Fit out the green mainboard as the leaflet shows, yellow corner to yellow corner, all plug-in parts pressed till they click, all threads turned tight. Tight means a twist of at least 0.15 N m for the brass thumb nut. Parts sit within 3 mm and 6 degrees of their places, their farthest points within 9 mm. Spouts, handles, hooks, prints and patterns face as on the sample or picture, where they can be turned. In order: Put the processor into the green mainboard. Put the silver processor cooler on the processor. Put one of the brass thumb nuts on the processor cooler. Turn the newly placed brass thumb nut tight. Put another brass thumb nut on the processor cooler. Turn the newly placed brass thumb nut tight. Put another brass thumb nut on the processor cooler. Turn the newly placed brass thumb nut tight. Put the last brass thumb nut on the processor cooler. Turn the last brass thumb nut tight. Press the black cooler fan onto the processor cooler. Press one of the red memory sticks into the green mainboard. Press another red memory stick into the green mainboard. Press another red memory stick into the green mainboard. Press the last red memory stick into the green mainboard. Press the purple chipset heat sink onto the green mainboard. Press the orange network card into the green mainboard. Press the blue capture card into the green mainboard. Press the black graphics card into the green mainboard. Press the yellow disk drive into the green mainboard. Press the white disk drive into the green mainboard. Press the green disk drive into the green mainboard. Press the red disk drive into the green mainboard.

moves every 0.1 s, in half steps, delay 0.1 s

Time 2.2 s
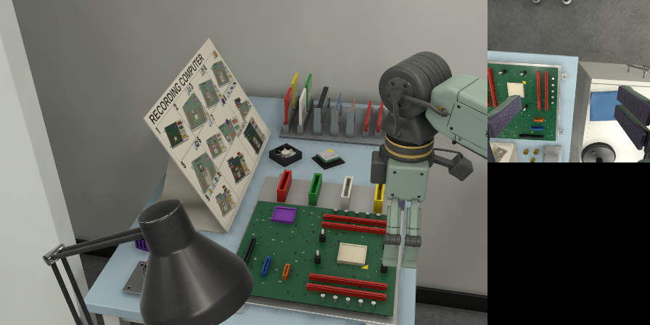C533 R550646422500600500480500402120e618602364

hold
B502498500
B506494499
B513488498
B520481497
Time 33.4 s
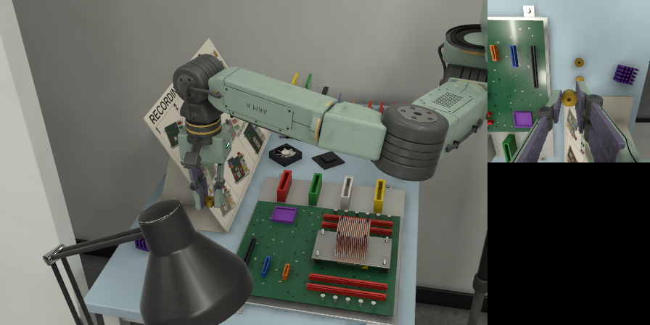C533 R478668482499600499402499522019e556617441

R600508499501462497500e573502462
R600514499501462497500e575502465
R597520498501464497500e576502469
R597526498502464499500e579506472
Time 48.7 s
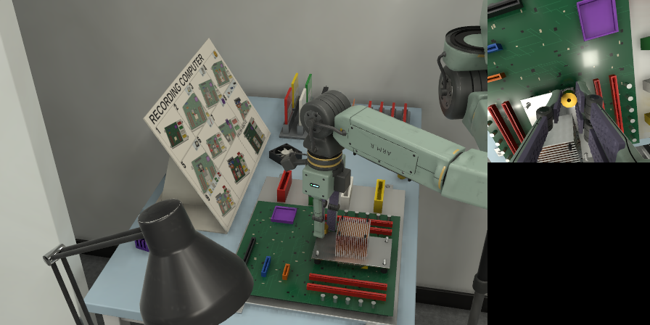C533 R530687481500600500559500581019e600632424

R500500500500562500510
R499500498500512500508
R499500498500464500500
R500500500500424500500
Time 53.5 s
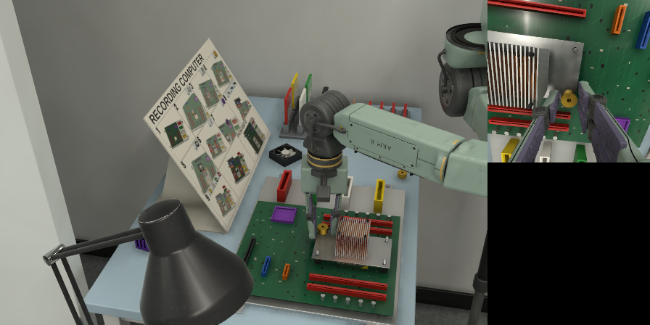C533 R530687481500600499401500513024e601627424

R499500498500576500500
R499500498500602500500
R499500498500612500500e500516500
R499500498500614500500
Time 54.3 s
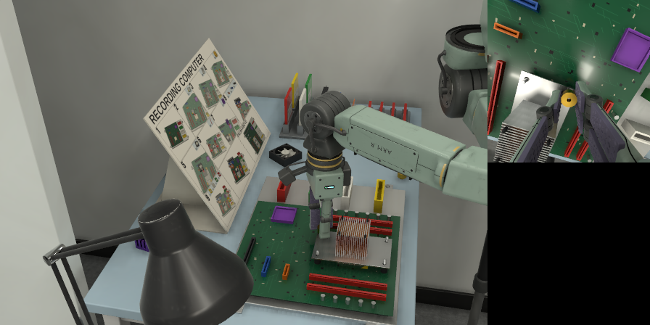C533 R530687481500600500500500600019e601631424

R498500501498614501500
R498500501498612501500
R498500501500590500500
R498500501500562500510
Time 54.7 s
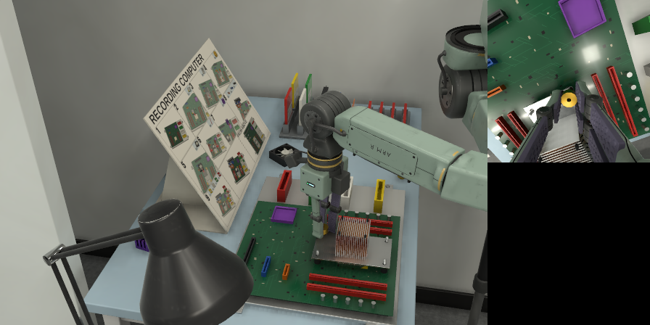C533 R530687481500600500572500569019e600633424

R498500501500512500508
R500498500500464500500
R502498499500424500500e502498499
R500500500500400500500
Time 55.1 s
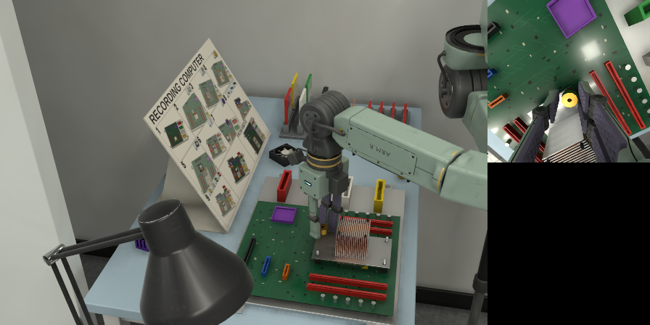C533 R530687481500600500571500571027e600633424

R500502500500388500500
R500502500500384500500
R502500499500386500500
R502498499500384500500
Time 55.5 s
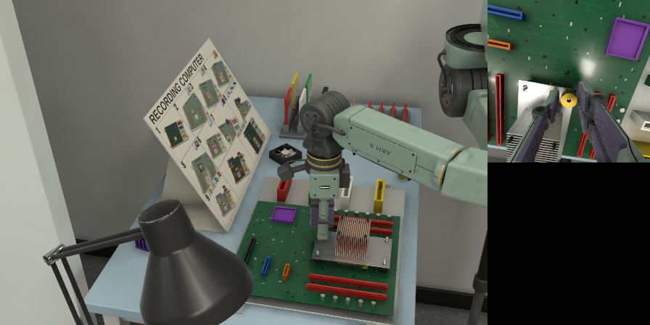C533 R530687481500600500496500600027e600631424

R500500500500386500500e502490499
R500500500501388502500
R500500500501386502500
R502500499500388500500
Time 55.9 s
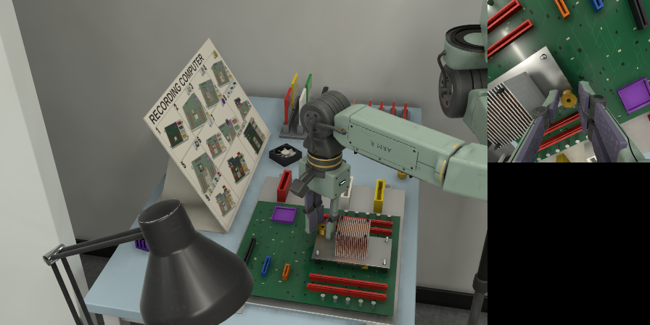C533 R530687481500600500423500564027e601629424

R500500500502408499500
R500500500500440500486e500498500
R500500500500488500500
R500500500500536500500
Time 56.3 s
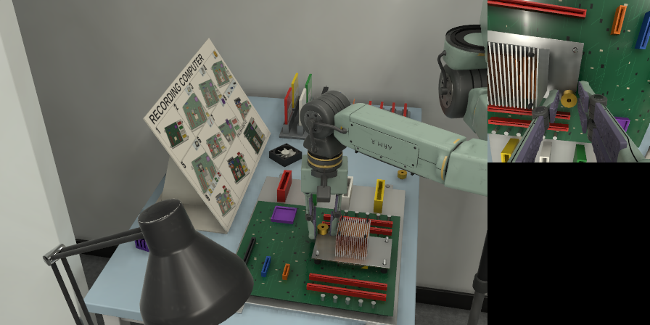C533 R530687481500600500401500513025e601626425

R500500500500578500500
R500500500500602500500
R500500500500612500500
R500500500500614500500e497518499
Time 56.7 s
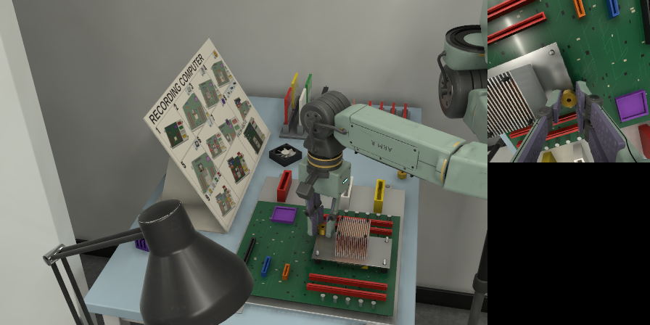C533 R530687481500600500425500566019e601628424

R500500500500614500500
R500500500498614501500
R498500501498614501500e496514501
R498500501497614499500
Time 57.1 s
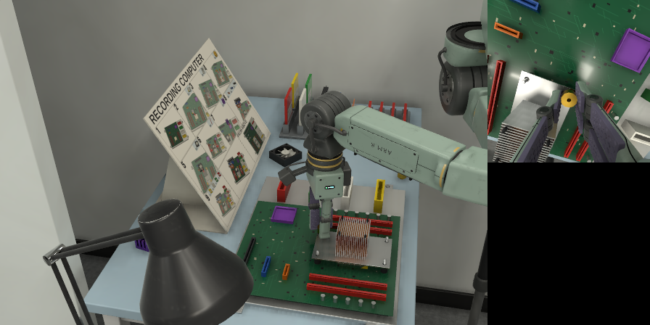C533 R530687481500600500500500600019e601631424

R498500501497612499500
R500500500500610500500
R500500500500590500500
R500500500500562500510
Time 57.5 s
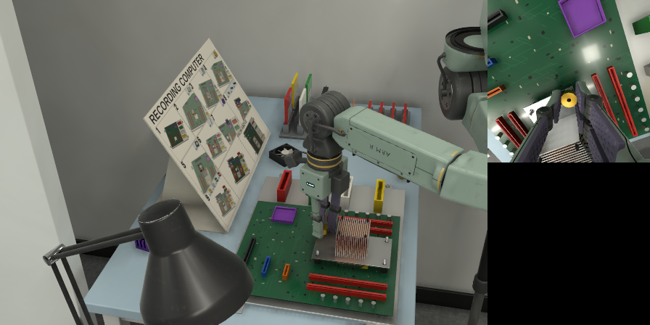C533 R530687481500600500572500569019e600633424

R500498500500512500508
R499498498500464500500
R500500500500424500500e498496501
R500502500500398500500
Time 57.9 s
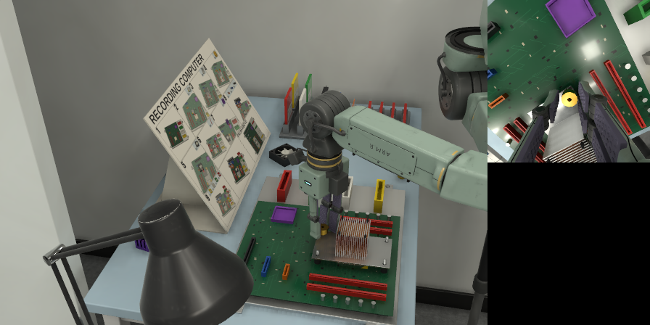C533 R530687481500600500571500571027e600633424

R500500500500388500500
R500500500500386500500
R500500500501386502500e501492502
R500500500501384502500
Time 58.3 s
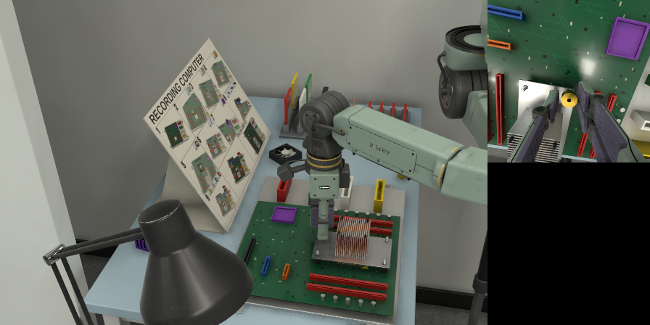C533 R530687481501600500497500600027e600631424

R502500499500386500500
R502500499500386500500
R500500500500386500500e502490499
R500500500500390500500
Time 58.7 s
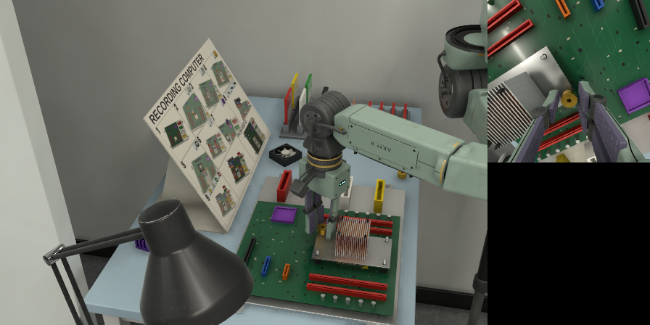C533 R530687481500600499423500564027e601628424

R500500500500408500500
R501500502501434502500
R501500502501464502500
R500498500500488500500
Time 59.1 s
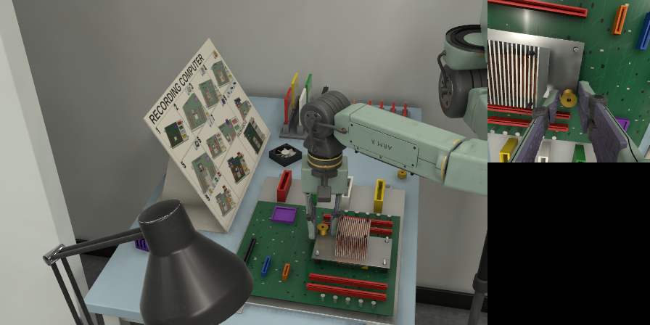C533 R530687481500600500400500509027e601626424

hold
hold
R500500500500524500486
R500500500500552500500
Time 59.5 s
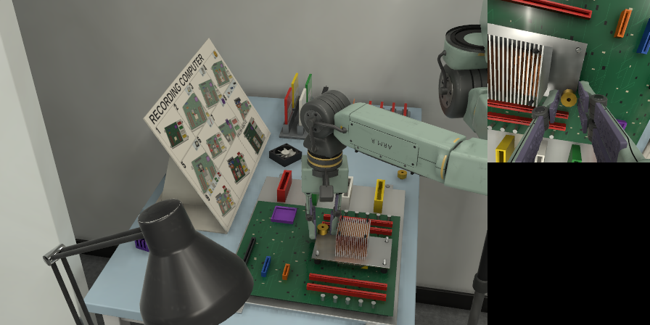C533 R530687481500600500400500509027e601626425

R499500498500580500500e498516501
R499502498500600500500
R499500498500612500500
R499500498500616500500
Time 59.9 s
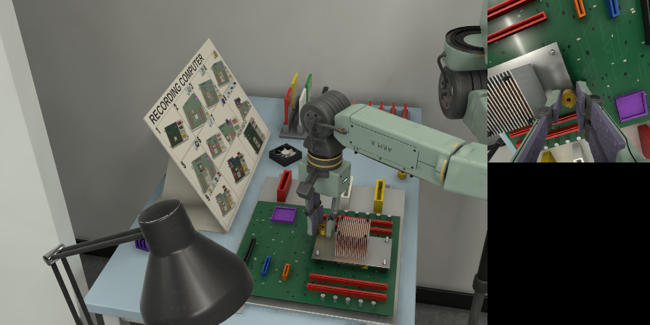C533 R530687481500600500425500566020e601628424

R499500498498616501500
R499500498498614501500
R499500498498612501500e494516502
R497500499497612499500
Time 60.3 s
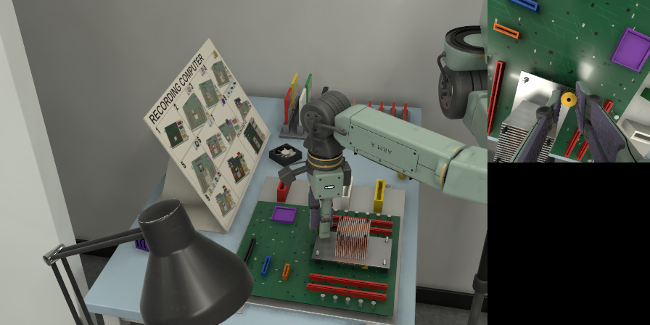C533 R530687481500600500500500600019e601631424

R497500499498614501500
R497500499498610501500
R497500499498590501500
R498500501500562500510
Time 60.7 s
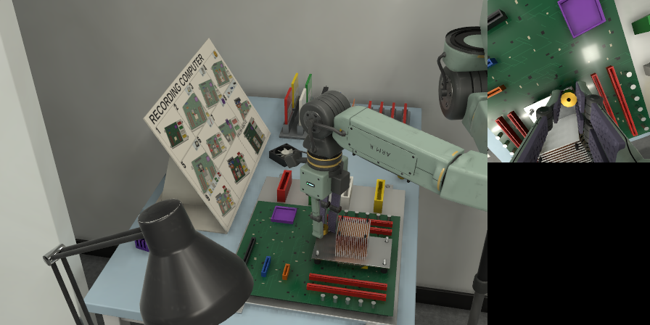C533 R530687481500600500573500569019e600633424

R497500499500512500507
R500502500498464501500
R502502499498422501500e500496500
R500500500500398500500
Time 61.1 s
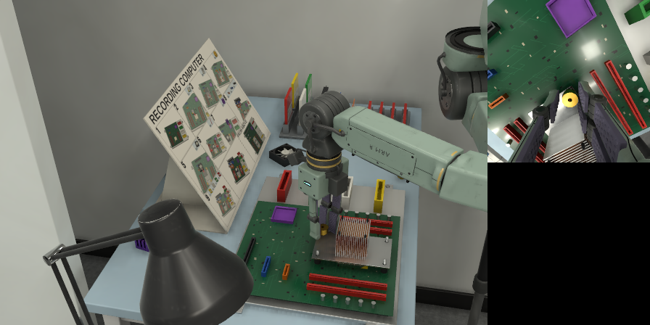C533 R530688481500600499571500571027e600633424

R500500500501388502500
R500500500501388502500
R502498499500384500500
R502500499502384499500e501492502
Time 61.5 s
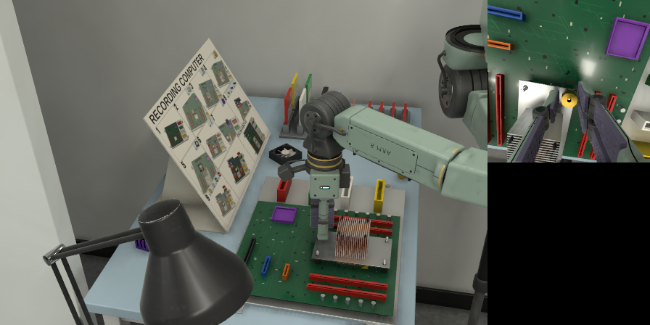C533 R530687481500600500496500600027e600631424

R501500502501388502500
R500500500501384502500
R500498500500384500500e498486501
R500500500502388499500
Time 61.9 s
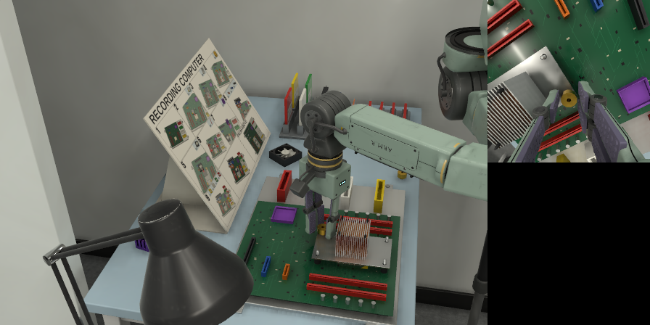C533 R530687481500600500423500564027e601629424

R500502500500410500500
R500502500500440500486
R500498500500488500500
R500498500500536500500
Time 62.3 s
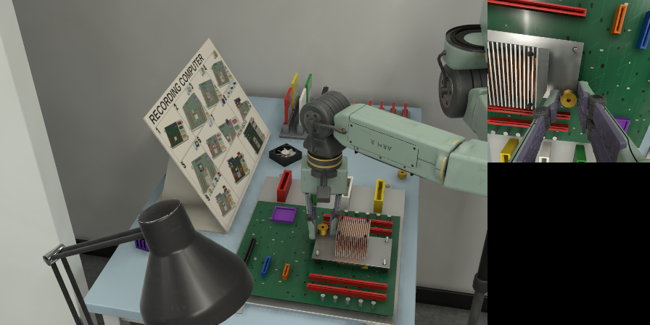C533 R530688481500600500401500513023e601626424

R500500500500576500500
R500500500500602500500e501520497
R500500500500612500500
R499500498500614500504
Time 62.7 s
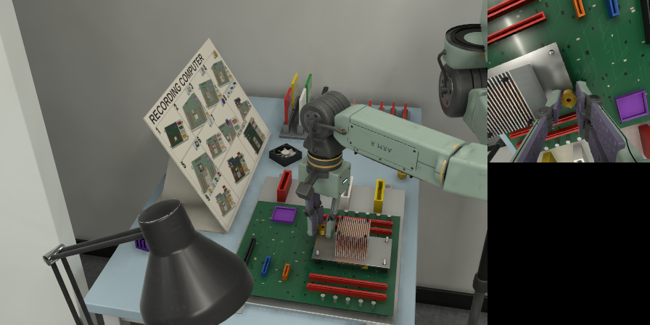C533 R530688481500600500425500566019e601629424

R499500498500614500500
R499500498498614501500e498514501
R499500498498616501500
R499500498498614501500
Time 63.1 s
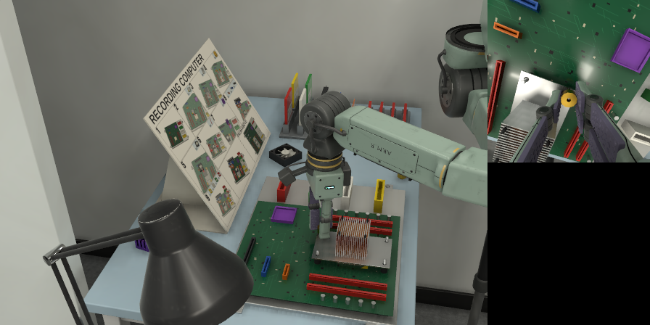C533 R530688481500600500500500600019e601631424

R497500499498614501500
R498500501498608501500e494512500
R498500501498590501500
R497500499498560501510
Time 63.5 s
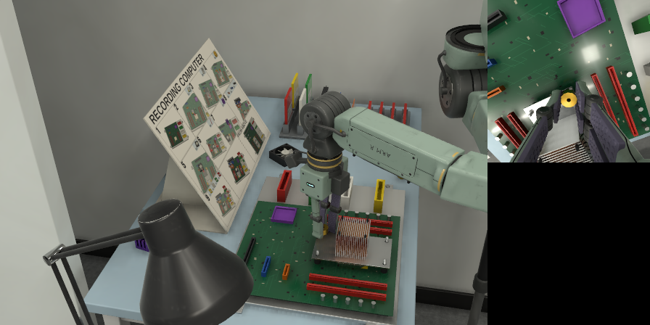C533 R530688481500600500572500569019e600634424

R499500498498514501508
R500498500500464500500
R500500500500422500500
R500500500500398500500
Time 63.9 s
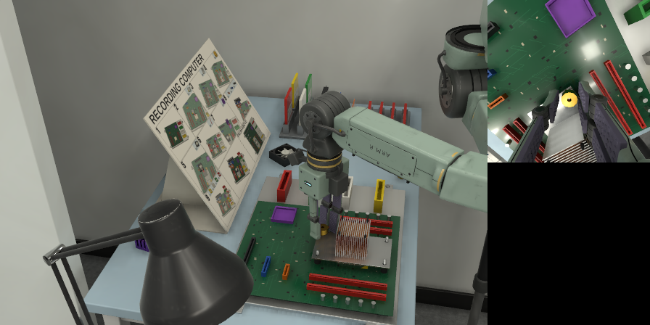C533 R530687481500600500571500571028e600634424

R500500500500388500500e500492500
R502500499500386500500
R502500499500386500500
R502500499501386502500e504494500
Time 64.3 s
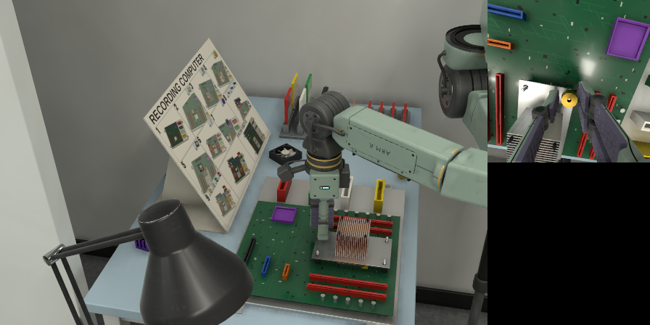C533 R530688481500600500507500600027e600632424

R500500500501386502500
R500500500500386500500
R500500500500386500500
R501500502500390500500
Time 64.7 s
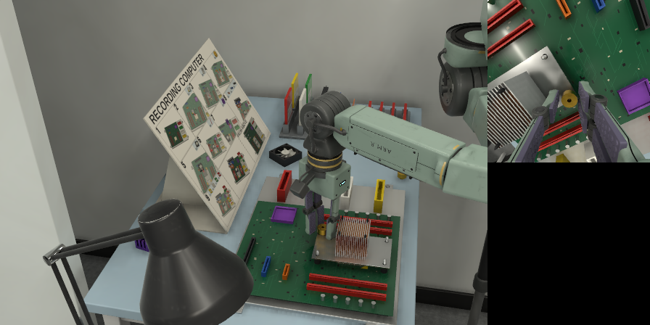C533 R530687480500600499423500564027e601629424

R501500502500408500500
R500500500500438500482
R500500500500486500500
R500500500500534500500
